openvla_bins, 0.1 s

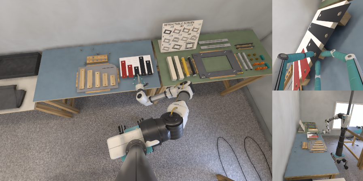R 16 -145 1211, -11 -72 68, 4 68 73, 23, tips 0 -18 199, 16 9 199, -15 9 200. Base. Camera 1136, 0 -36 -93

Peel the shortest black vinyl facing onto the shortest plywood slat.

128 128 128 128 128 128 29 128 131 128 126 127 128 130 126 128 128 128 128
